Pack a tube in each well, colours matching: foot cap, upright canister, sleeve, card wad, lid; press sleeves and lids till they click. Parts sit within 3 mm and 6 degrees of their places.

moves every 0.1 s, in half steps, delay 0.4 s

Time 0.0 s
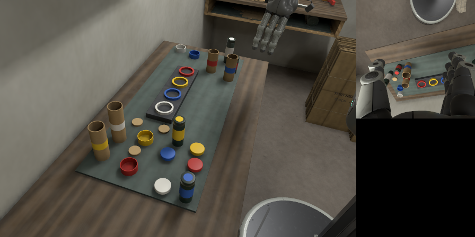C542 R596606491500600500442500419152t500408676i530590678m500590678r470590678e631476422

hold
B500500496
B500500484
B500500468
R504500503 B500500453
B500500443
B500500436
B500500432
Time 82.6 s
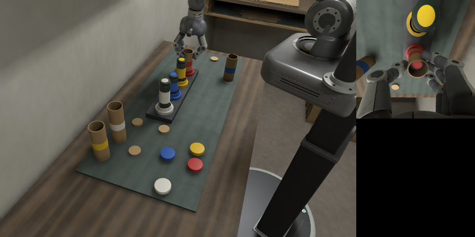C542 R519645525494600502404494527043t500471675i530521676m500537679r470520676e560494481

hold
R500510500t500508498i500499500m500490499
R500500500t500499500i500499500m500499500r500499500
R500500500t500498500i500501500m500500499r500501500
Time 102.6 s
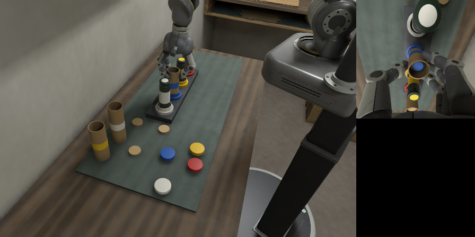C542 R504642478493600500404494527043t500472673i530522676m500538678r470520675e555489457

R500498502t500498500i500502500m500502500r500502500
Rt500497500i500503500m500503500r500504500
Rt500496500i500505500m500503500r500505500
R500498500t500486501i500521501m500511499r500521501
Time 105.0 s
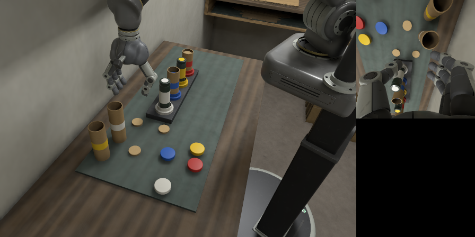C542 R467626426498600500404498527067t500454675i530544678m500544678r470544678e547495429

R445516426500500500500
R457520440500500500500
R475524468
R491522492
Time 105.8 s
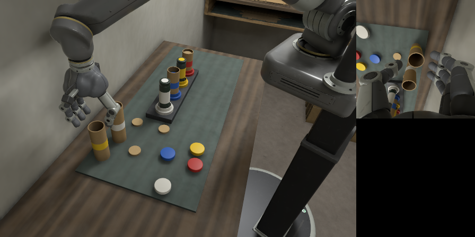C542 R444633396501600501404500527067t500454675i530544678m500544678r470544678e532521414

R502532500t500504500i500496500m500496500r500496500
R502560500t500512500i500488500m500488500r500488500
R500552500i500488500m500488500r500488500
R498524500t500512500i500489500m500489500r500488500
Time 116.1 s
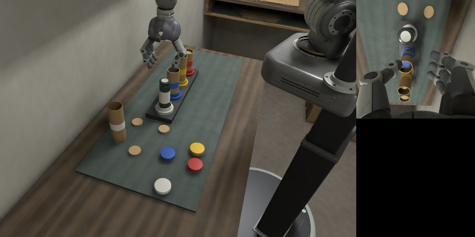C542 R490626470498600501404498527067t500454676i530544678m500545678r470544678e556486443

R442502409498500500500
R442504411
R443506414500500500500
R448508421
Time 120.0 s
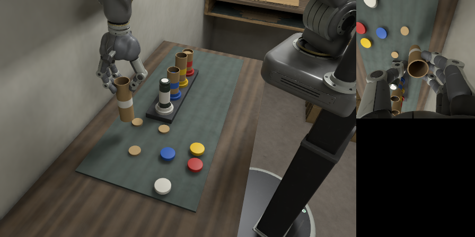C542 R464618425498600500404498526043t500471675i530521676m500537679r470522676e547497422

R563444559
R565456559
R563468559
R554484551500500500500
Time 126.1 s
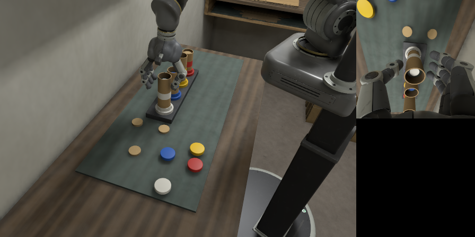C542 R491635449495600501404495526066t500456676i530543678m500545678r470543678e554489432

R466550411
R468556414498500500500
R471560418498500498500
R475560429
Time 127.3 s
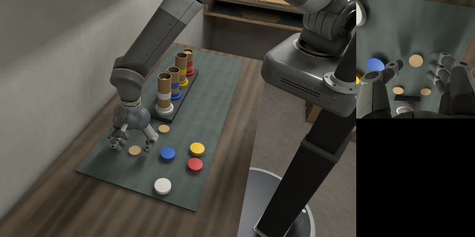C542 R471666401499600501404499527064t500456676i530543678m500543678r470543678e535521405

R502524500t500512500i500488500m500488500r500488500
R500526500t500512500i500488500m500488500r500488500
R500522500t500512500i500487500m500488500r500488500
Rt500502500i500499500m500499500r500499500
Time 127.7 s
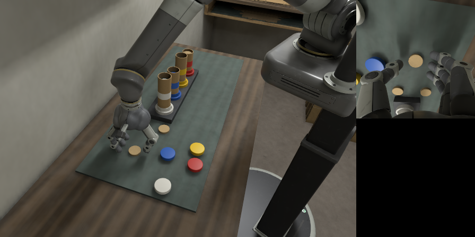C542 R471667402499600500404499527064t500456676i530543678m500543678r470543678e535521405

R498512502500500500500t500506498i500498499m500498499r500498499
Rt500509498i500497499m500497499r500497499
hold
hold
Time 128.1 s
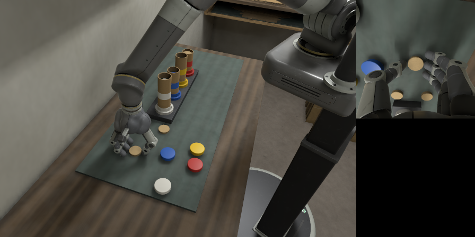C542 R472671401499600500404499527041t500466676i530529678m500530678r470530678e533524405

hold
hold
R498508502
R498506502t500507499e504502490
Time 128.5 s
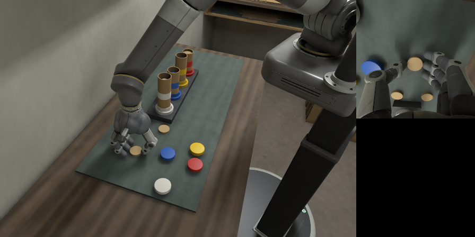C542 R472671401500600500404500527039t500467675i530528678m500529677r470527677e533525406

R498504502t500506499i500499500
R498498502
R498474502
R501448504m500496499
R509426522i500499500m500495499
R515416543
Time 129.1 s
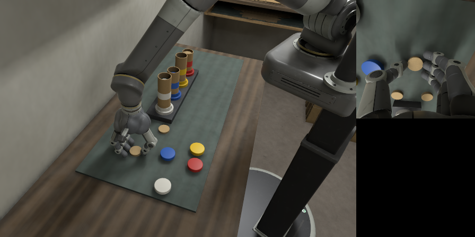C542 R472671401500600500404500527037t500468675i530527677m500529678r470527677e533525405

R517414558
R520416564500500500500
R521418570
R523420573502500500500
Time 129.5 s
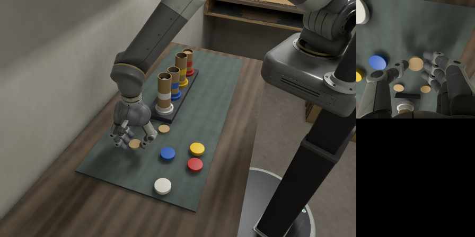C542 R472661403499600500404499527036t500470675i530527677m500530678r470527677e537517406

R524426577
R528430578
R529436584
R530442586500500500500e541460537
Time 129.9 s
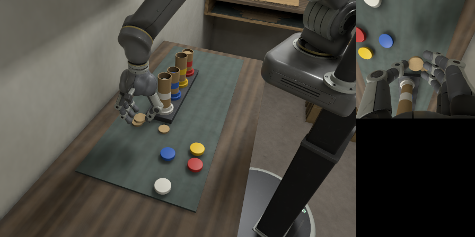C542 R476642417498600500404498527036t500470675i530526677m500530678r470527677e545501415

R536454591
R539466594
R543482596
R545498597502500500500
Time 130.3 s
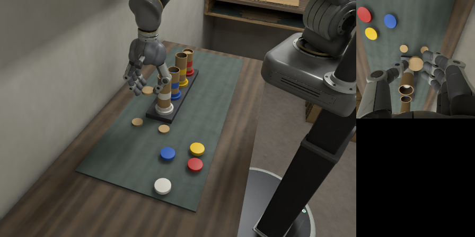C542 R482626435497600501404497527036t500470675i530526677m500530678r470527677e555489425

R547516595
R546530589
R539546573
R530552554
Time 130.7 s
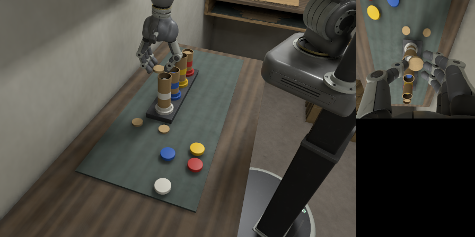C542 R489619453497600500404497527036t500470675i530526677m500530678r470527677e563482435

R516542527
R505526509
R500512500502502502500
hold
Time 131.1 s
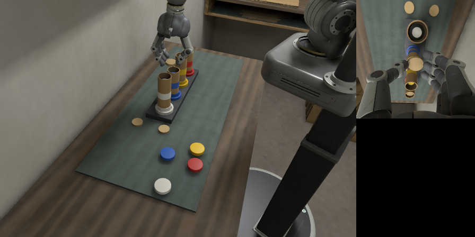C542 R501625475496600501404496526036t500470675i530526677m500530678r470527677e562482444

R502500500500500500500
hold
R500500500
R498504498
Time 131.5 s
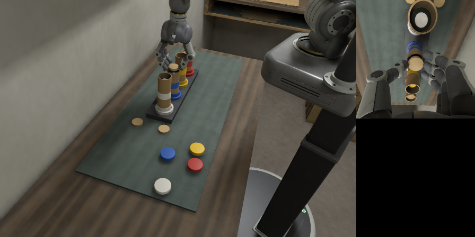C542 R503632478496600501404496527036t500470675i530526677m500530678r470527677e558485447

R498508498
R500508498
R500506500
R500504500
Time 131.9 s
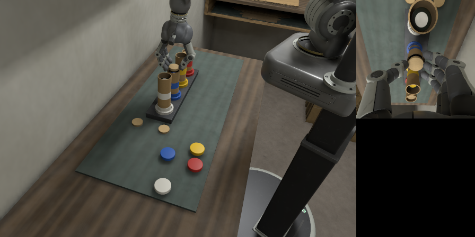C542 R503632478496600501404496527036t500470675i530526677m500530678r470527677e558485447

hold
hold
hold
Rt500501500m500497499
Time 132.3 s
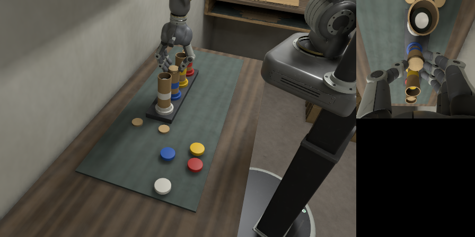C542 R503633478496600501404496527036t500470675i530526677m500530678r470527677e557486447

R500502500t500499500m500499500
Rt500498500i500502500m500502500r500502500
Rt500497500i500503500m500503500r500503500
Rt500496500i500505500m500505500r500505500
Rt500491500i500510500m500508500r500509500
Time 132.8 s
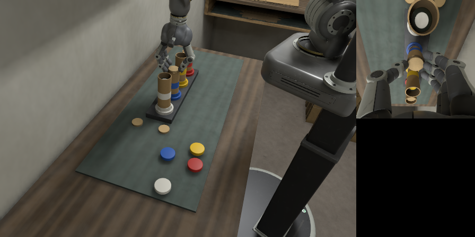C542 R503634478496600501404496527037t500470675i530526677m500530678r470527677e557486447

Ri500509500m500506500r500508500
Rr500506501
Ri500504501r500503501
R502498500t500496501i500505501m500503500r500505501
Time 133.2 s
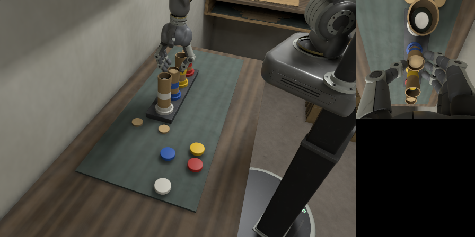C542 R502634478496600501404496527044t500466675i530529677m500534678r470530677e557486447

R502484500500502500500t500495500i500505500m500504500r500505500e510494489
R499470496500504500500i500504500
R490462474500506500500
R483458453500508500500t500499500
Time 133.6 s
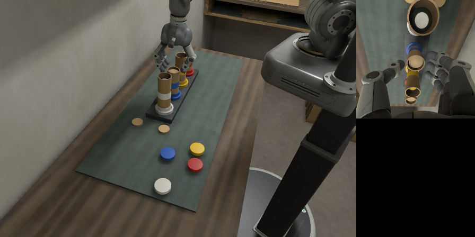C542 R503634478496600501404496527055t500460675i530538678m500538678r470538678e557486447

R477460433500508498500
R473468420500508498500
R468480414500506498500
R466494413498504498500
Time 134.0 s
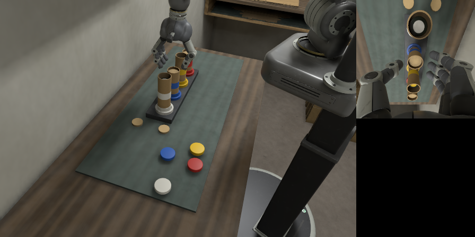C542 R501627474496600501405495530063t500455676i530542678m500542678r470542678e560483444

R461516419498504500500
R457534430
R453556444498500498500
R448572459498498498500e434558473
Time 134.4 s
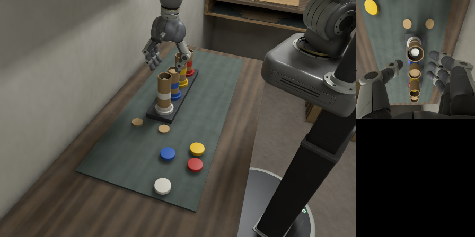C542 R495621456497600502407497536063t500455676i530542678m500542678r470542678e564482435

R450586473500494500500e430566480
R452592482500492502500e430570493
R455596493498494502500e433574501
R458596499498494502500
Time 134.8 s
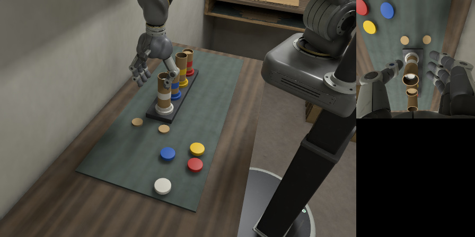C542 R485630442499600501407498537063t500455676i530542678m500542678r470542678e555489427

R463588502498492502500
R471576501500492502500
R485554504500494502500
R495532503500496502500
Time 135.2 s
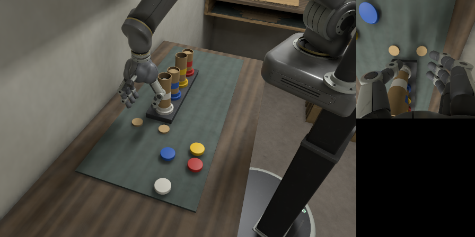C542 R474651438500600501405499533063t500455676i530542678m500542678r470542678e539505424

R499512504
R502502502500498502500
hold
hold
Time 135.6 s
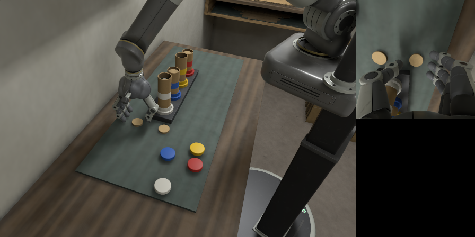C542 R469666438500600500404500528063t500455676i530542678m500542678r470542678e530519425

R500512500t500504500i500496500m500496500r500496500
R500524500t500512500i500488500m500488500r500488500
R500526500i500488500m500488500r500488500
R500520500t500512500i500488500m500488500r500488500
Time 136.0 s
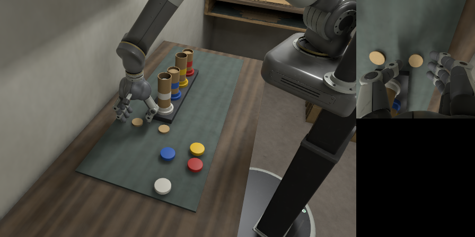C542 R469667438499600500404499527063t500455676i530542678m500542678r470542678e529519426

R502512500t500501500i500499500m500499500r500499500
Rt500505499i500497499m500499499r500499499
Rt500508498i500495499m500498499r500498499
Rm500496499
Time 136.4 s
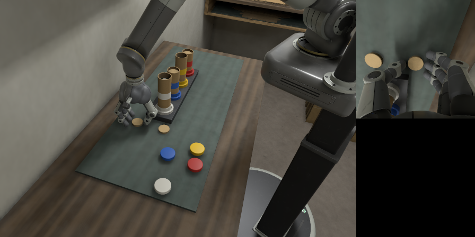C542 R469671438499600500404499527045t500464676i530532678m500532678r470532678e528522426

Rr500497500
Rt500507499
Rm500499500
hold
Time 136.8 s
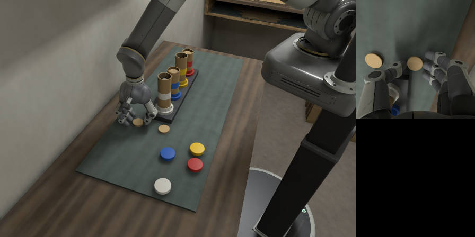C542 R469671438499600500404499527040t500466675i530531678m500529677r470529677e528523427

hold
R500508500t500505499
R500506500
R500504500
R502498500
R502476500500502500500m500498500
R499450504500504500500t500503500
R493430515500506500500i500499500m500496499
R489418529500506500500m500495499
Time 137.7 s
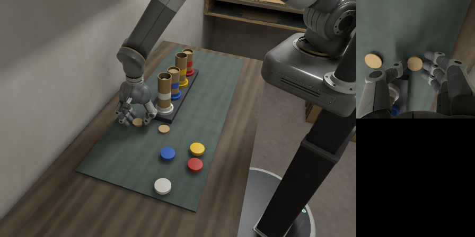C542 R469671438499600500404499527037t500467675i530529678m500528678r470527677e528523427

R487412544502506500500i500499500r500499500
R489410553500508500500t500503500
R498412562500508500500i500499500
R507418568500506500500e531456523
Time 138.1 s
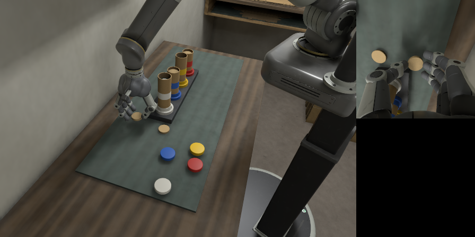C542 R469661440499600500404499530036t500469675i530527678m500529678r470527677e531516427

R523428573t500504499i500499500m500495499r500499500
R538440577
R553454582502500500500i500499500
R564466579
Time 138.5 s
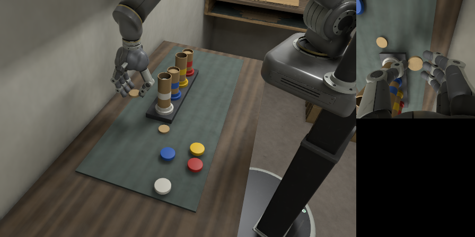C542 R466641451498600501406498535036t500469676i530526678m500528678r470526677e538505432

R571478576500498500500
R575484575500496500500
R579490574500496500500
R579494572500494500500
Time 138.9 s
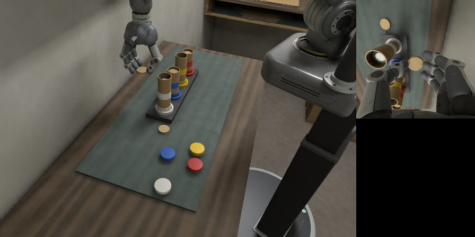C542 R474628468497600501407497536036t500470676i530525678m500528678r470525677e546495439

R578500568502494500500e530482527
R573504563502494498500
R562508553500494498500
R550510543500496500500
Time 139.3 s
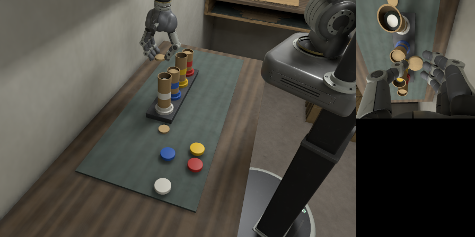C542 R491624485496600501406496534036t500470676i530525678m500528678r470525677e556487448

R528516525500496500500
R509518506
R500512498
hold
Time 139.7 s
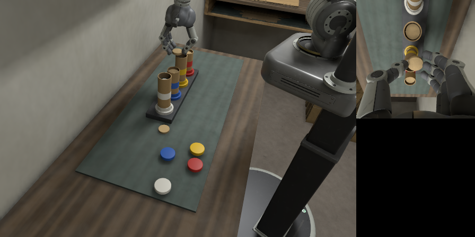C542 R507624499496600501404496529036t500470676i530525678m500528678r470525677e562483455

R500500502
hold
hold
hold
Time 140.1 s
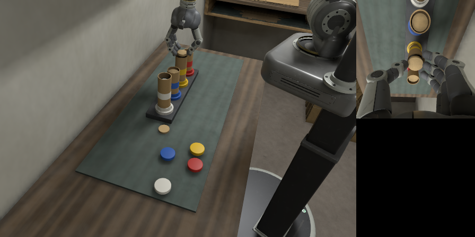C542 R511628502496600501404496527036t500470676i530525678m500528678r470525677e562484458

R498500500
R498502500
R498506500
R498506500
